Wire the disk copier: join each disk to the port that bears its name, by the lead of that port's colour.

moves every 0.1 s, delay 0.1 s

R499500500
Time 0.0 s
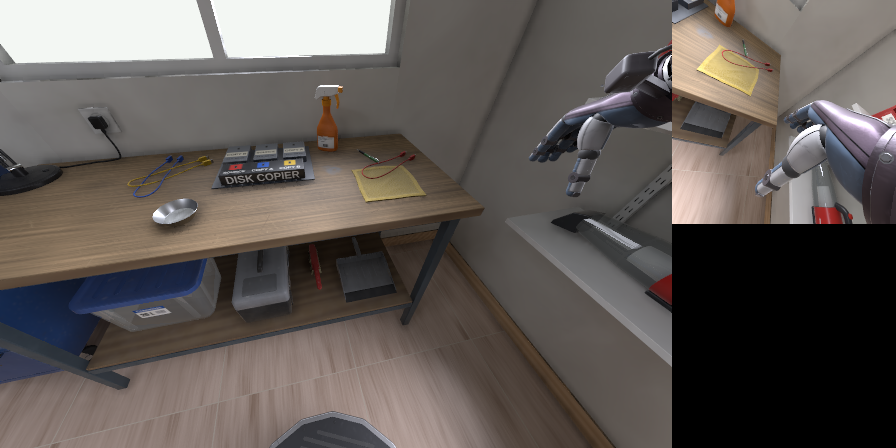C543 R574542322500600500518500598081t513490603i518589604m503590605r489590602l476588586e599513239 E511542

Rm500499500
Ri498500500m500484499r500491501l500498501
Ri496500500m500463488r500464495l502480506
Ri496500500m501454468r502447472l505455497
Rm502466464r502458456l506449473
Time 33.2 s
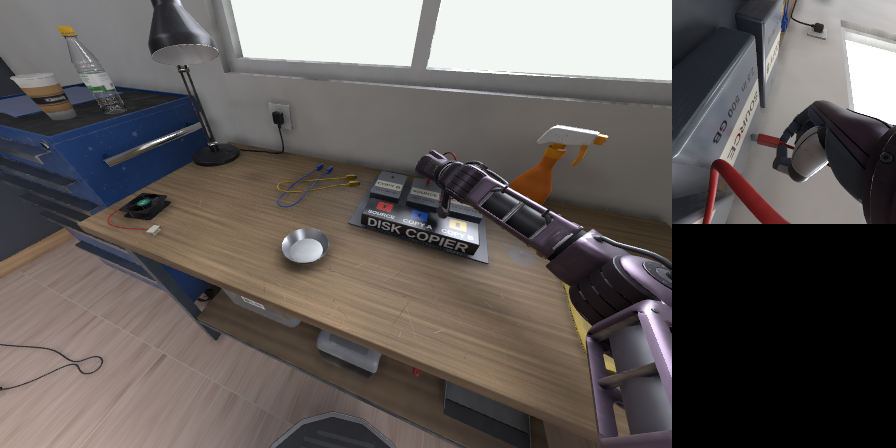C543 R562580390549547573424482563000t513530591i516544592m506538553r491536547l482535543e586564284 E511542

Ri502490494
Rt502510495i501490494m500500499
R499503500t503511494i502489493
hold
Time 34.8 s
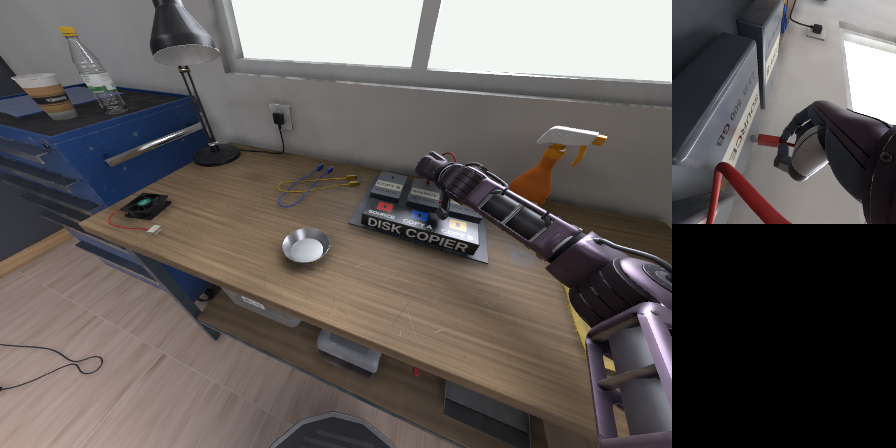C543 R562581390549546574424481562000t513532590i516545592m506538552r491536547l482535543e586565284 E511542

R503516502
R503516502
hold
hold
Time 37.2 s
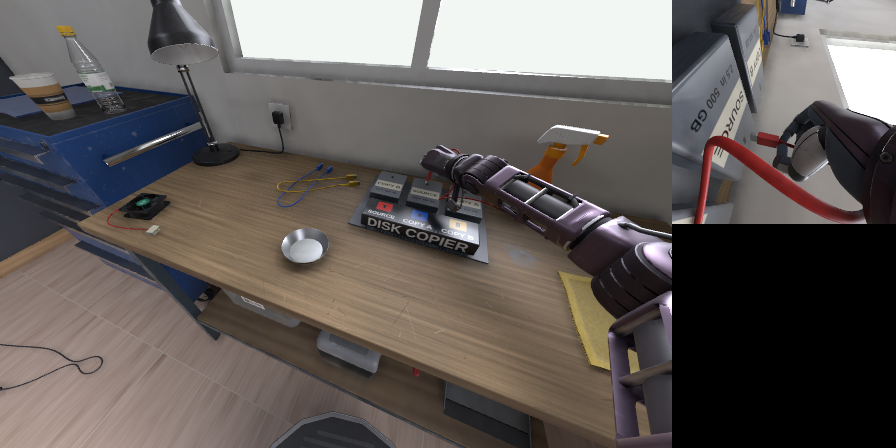C544 R562579391533556576421472555000t514531590i516544593m506538553r491536547l481535543e587557283 E511542

hold
hold
R498501499499496498500
R498501500500493496500
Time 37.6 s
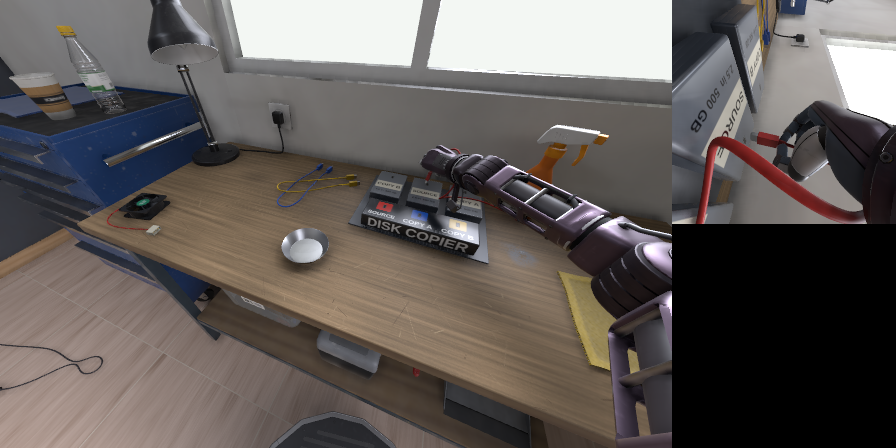C544 R562579391532557576420473554000t514531590i516544593m506538553r491536547l481535543e587556283 E511542

R500500501501491495500
R501500501501490495500
R501500501500491495500
R499501500500492497500
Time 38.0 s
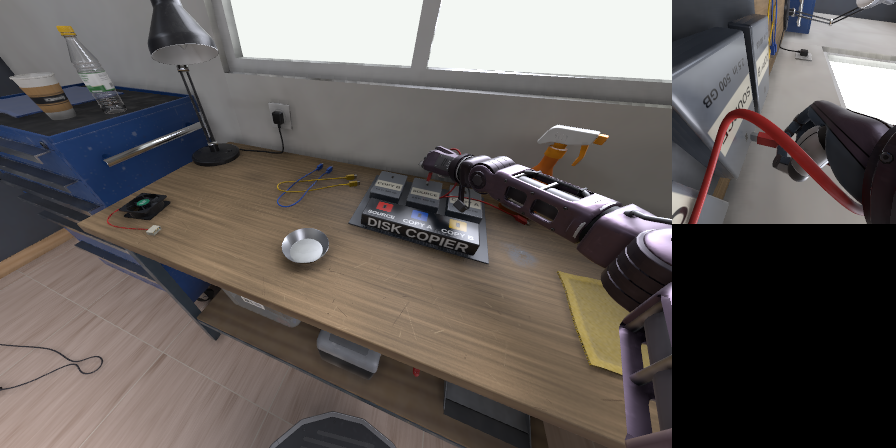C544 R562579392526554580413478543000t514531590i516544593m506538553r491536547l481535543e586554283 E511542

R498502500500495498500
R498504499
R498504499
R499505499
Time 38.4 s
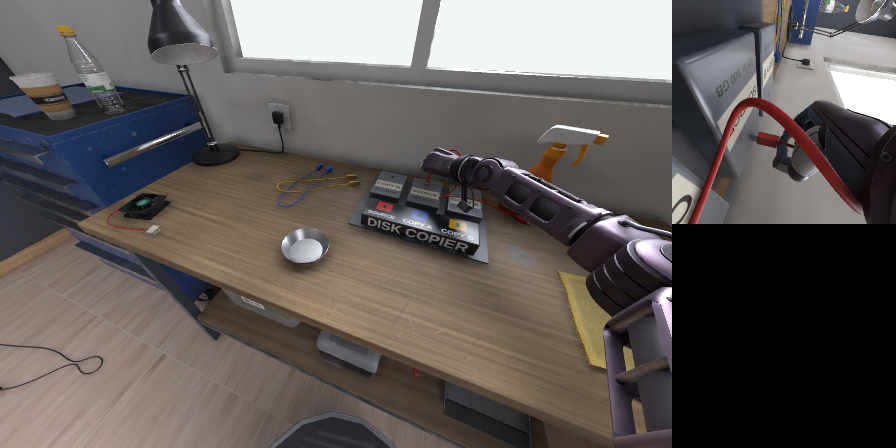C544 R561581392523554581410480539000t514531590i516544593m506538553r491536547l481535543e586557284 E511542

hold
Rt502506497i502492495
Rt502507497i502491494
Rt502508497i502490494
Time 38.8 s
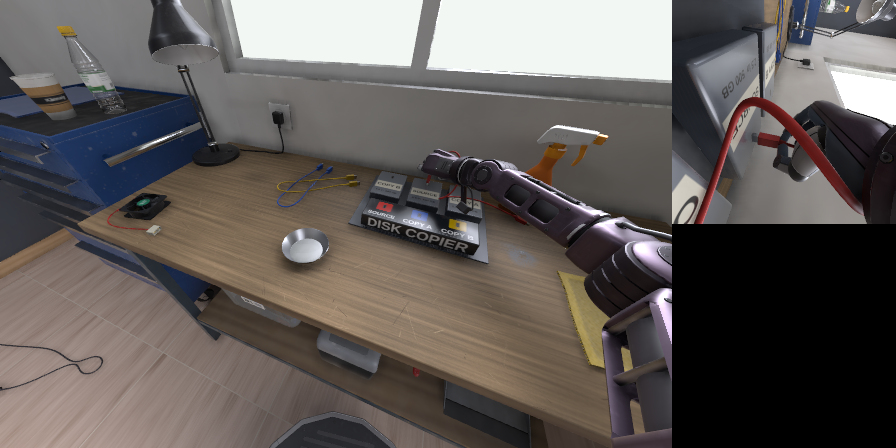C543 R562581392523554581410479539000t513531590i517545593m506538553r491536547l481535543e586558284 E511542

Rt502509496i501489493l501500500
Rt503510496m500500499
Rt503510495i503488492
Ri502488492
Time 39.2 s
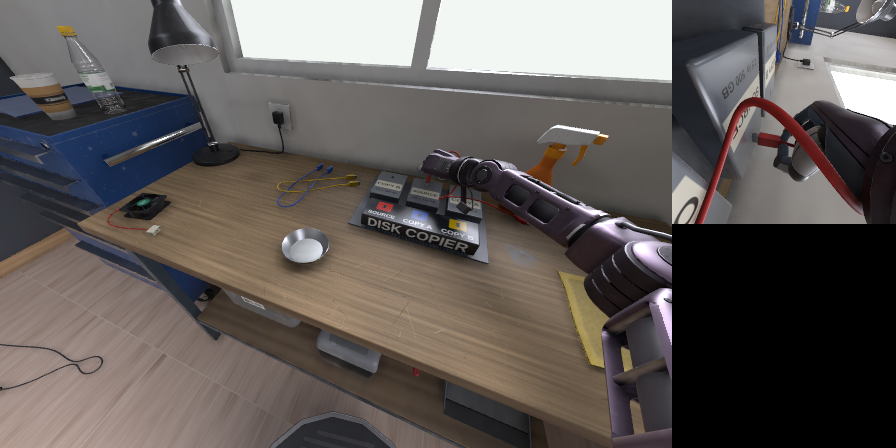C543 R562581392523554581410479539000t513532590i516544593m506538553r491536547l482535543e586558284 E511542

hold
R499503498
R499505496
R500506495
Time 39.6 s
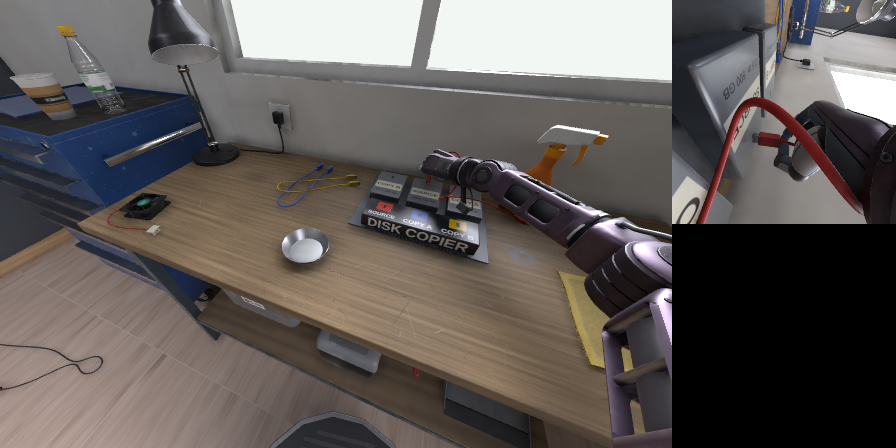C543 R562581392523553581410479539000t513533589i516545593m506538552r492536547l482535543e586558284 E511542

hold
R499506498
hold
hold
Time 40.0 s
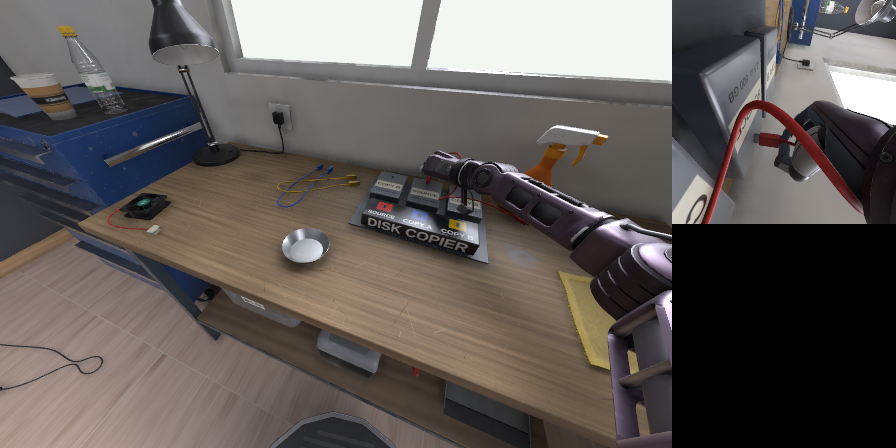C543 R562581391523553581410479539000t513533588i516545593m506538552r492536547l482535543e587558283 E511542

hold
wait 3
R500509499
R501511499
R501511499
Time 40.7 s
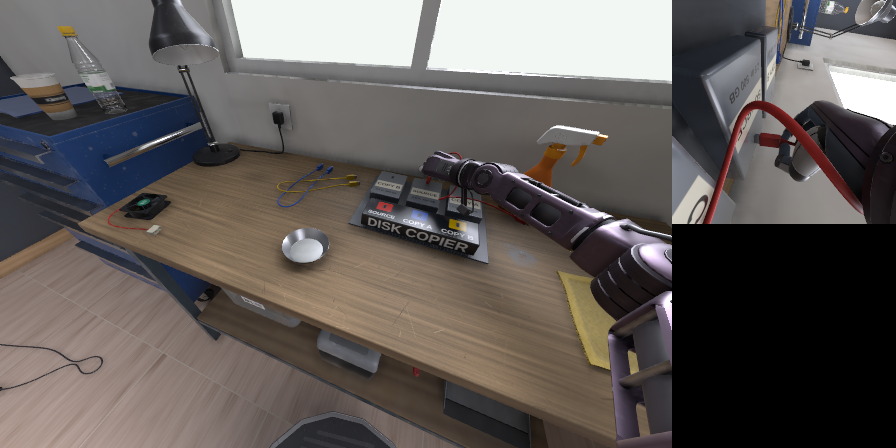C543 R562582391523553582410479539000t512533588i516545593m506538552r492536547l482535543e587558283 E511542

R500511499
hold
R500510500499500499500
hold
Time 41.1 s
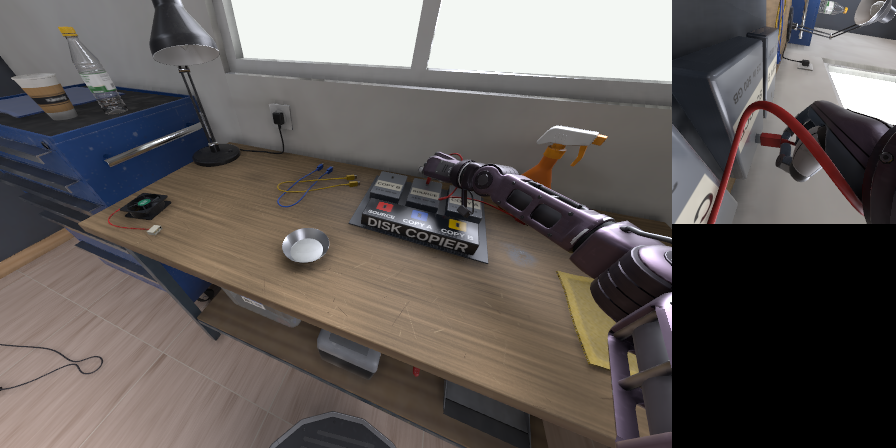C543 R562582391523553582410479539000t512534588i515546593m506538552r491536547l482535543e588558283 E511542

hold
R500511501
R500513502
R500515502
R501516501
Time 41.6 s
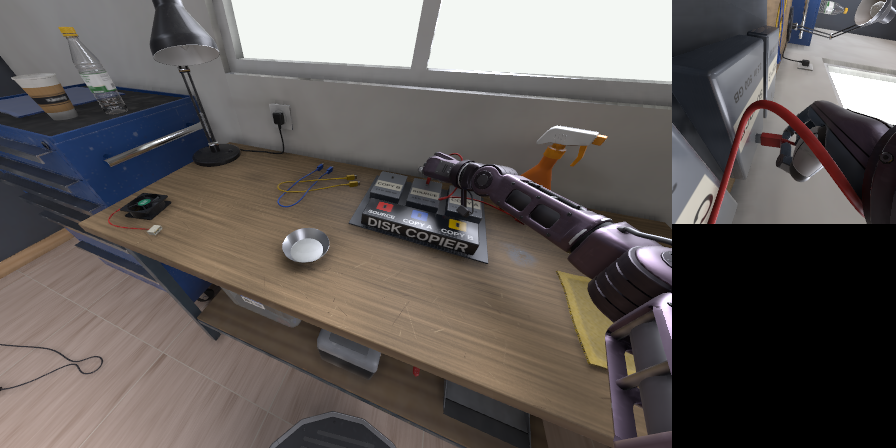C543 R562582392523552582410479539000t511534587i515546593m506538552r491536547l482535543e587559284 E511542

hold
hold
hold
hold
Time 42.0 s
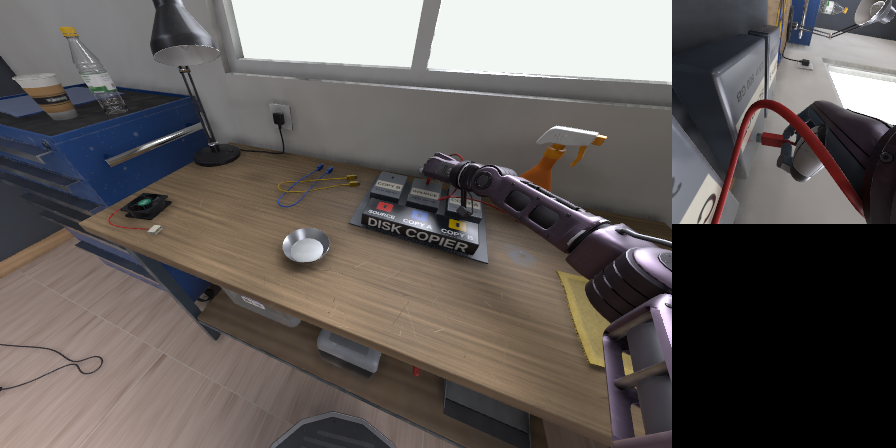C543 R562582392523552582411478539000t511534587i515546593m506538552r491536547l482535543e587560284 E511542

hold
hold
R500516501
R500518501t506511495i504482487m500500501
R500520501t506514493i505480484
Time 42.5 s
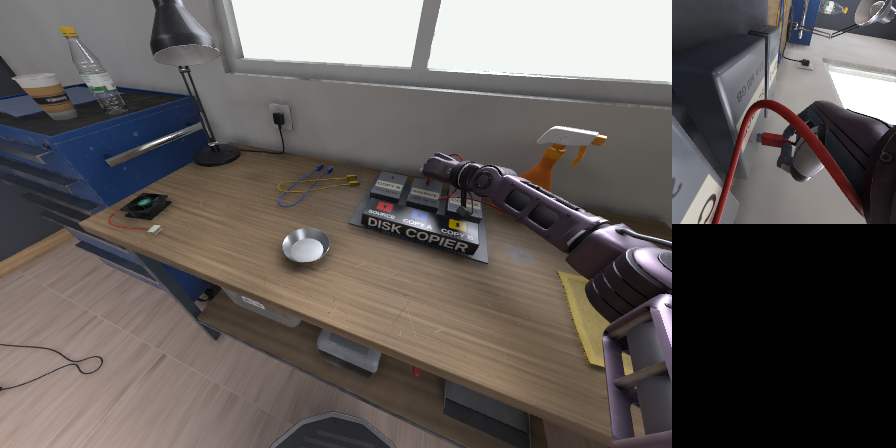C543 R562583392523552582411478539000t510534587i515546593m506538552r491536547l482535543e587560284 E511542

R500520501
R500519501i505479484
Rm500500499
hold
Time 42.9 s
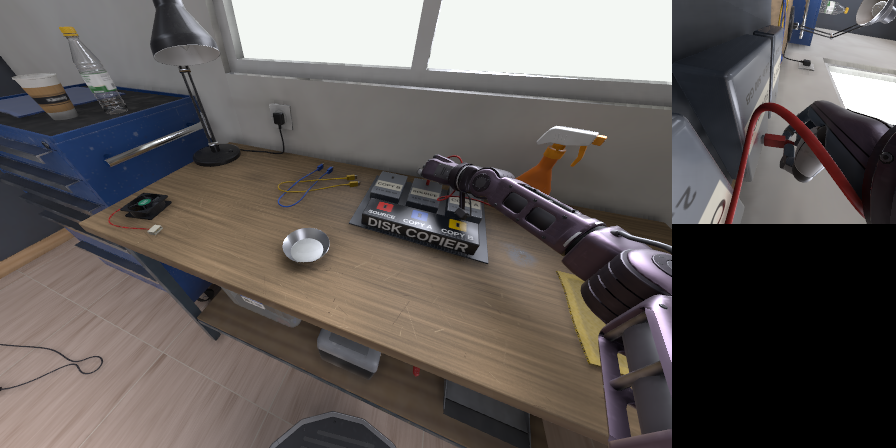C543 R562585392523553582410479539000t508535586i515546593m506538553r492536547l482535543e587561284 E511542

hold
hold
R501515500
R501517500
